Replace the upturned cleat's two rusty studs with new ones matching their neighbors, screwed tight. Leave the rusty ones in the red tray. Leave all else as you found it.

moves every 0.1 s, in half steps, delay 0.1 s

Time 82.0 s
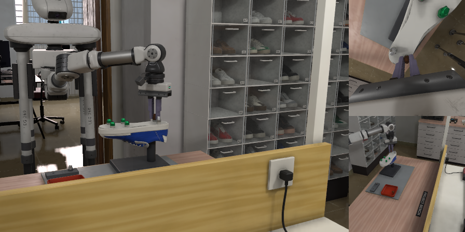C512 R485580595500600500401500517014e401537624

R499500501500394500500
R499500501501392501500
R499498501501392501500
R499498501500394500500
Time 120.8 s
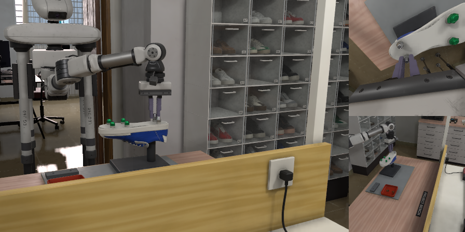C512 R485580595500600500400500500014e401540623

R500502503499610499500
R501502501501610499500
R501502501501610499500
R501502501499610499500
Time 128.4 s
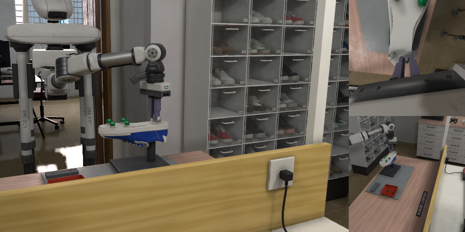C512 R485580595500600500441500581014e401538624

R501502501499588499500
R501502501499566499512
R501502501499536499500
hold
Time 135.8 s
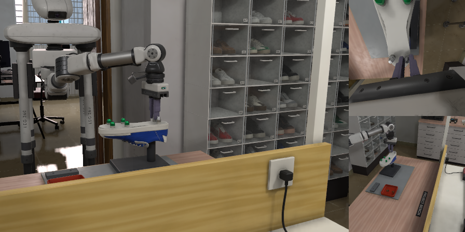C512 R485580595500600500447500585014e401538623

R501502501500524500500
R501502501500524500500
R501502501499522499500
R501502501499522499500
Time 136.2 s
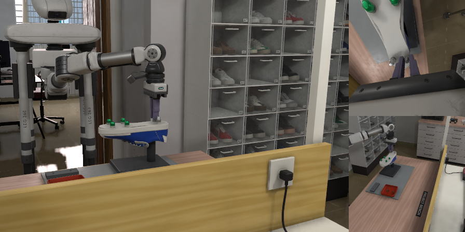C512 R485580595500600500463500593014e400538623

R501502501500524500500
R500500500500496500500
hold
hold
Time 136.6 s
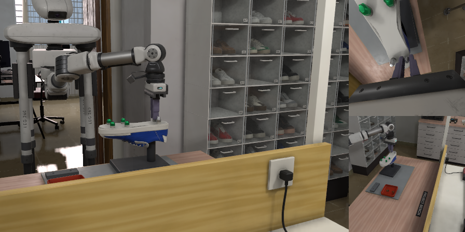C512 R485580595500600500464500593014e400538623

hold
hold
R500500500500508500500
R500500500500514500500
R500500500500510500500
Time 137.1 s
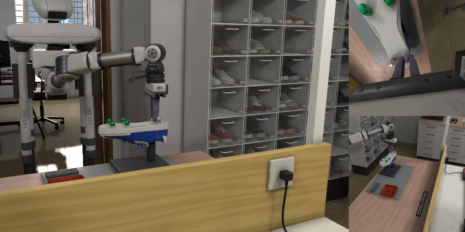C512 R485580595500600500467500594014e400538623

hold
R500500500500508500500
hold
hold
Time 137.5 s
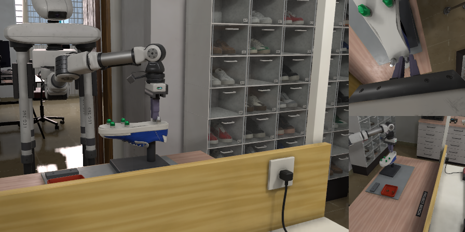C512 R485580595500600500468500595014e400538624

R500500500500506500512
hold
hold
hold
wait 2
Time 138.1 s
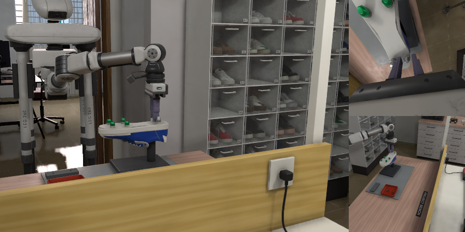C512 R485580595500600500470500595026e400538624

hold
hold
R500492500
R500480500
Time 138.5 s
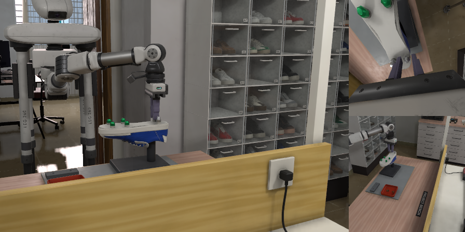C512 R485580595500600500471500596026e400537624

R499462501
R497448503500500500515
R488438511
R478436521501500501519
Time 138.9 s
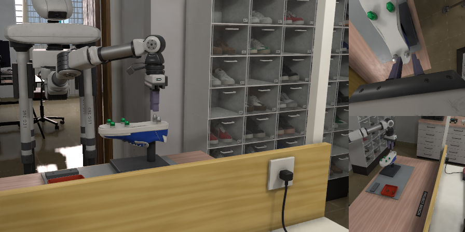C512 R484569596500600500470500596036e401533626

R475448521
R478464518
R486480511
R494492506
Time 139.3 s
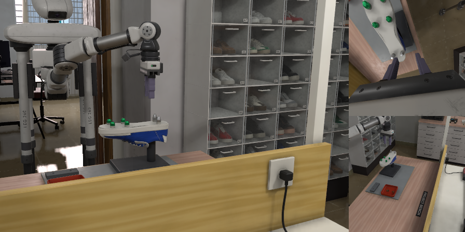C512 R479561599500600500471500596045e397528627

hold
hold
hold
hold
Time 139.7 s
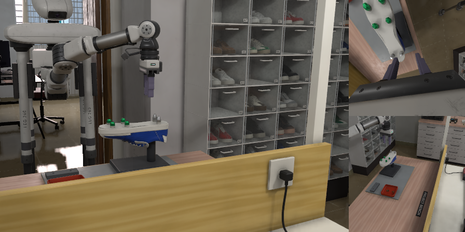C512 R479560600500600500471500596045e397528627

hold
hold
hold
hold
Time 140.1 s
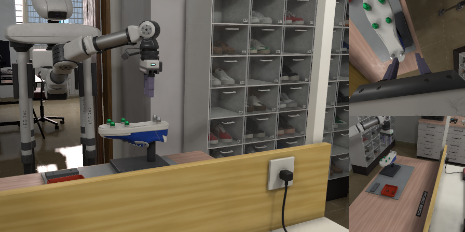C512 R479561600500600500470500596045e397528627

done
